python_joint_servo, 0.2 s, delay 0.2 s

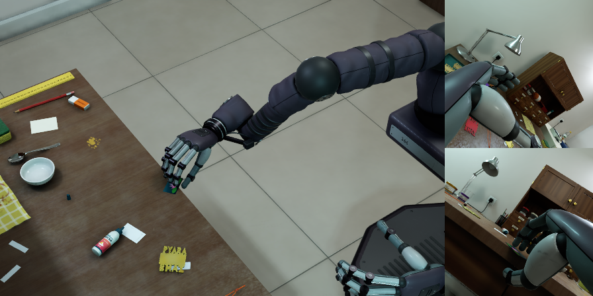R joints 2 78 -53 97 -25 -99 31, 684 -413 744, 75 22 -62, 59 19 78, 41, tips 15 14 140, 21 70 141, 4 70 140, -12 71 136, -27 74 121. L joints 3 26 -12 130 -53 -73 95, 623 144 1040, 28 -96 7, -95 -29 -9, 114, tips 15 24 137, 21 -109 141, 4 -109 141, -13 -110 136, -28 -111 118. Torso joints 456. Camera 1281 672 2117, -39 -58 -71, -83 56 -1
right.servo_j([0.027, 1.370, -0.926, 1.690, -0.441, -1.726, 0.534])
right.gripper.move(0.041)
right.move_thumb(0.015, 0.014, 0.140)
right.move_index(0.021, 0.070, 0.141)
right.move_middle(0.004, 0.070, 0.140)
right.move_ring(-0.012, 0.071, 0.136)
right.move_little(-0.027, 0.074, 0.121)
left.servo_j([0.046, 0.461, -0.206, 2.262, -0.929, -1.273, 1.656])
left.gripper.move(0.114)
left.move_thumb(0.015, 0.024, 0.137)
left.move_index(0.021, -0.109, 0.141)
left.move_middle(0.004, -0.109, 0.141)
left.move_ring(-0.013, -0.110, 0.136)
left.move_little(-0.028, -0.111, 0.118)
torso.move(0.456)

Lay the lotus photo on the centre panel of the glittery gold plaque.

right.servo_j([0.026, 1.368, -0.926, 1.687, -0.441, -1.721, 0.535])
right.move_middle(0.004, 0.070, 0.141)
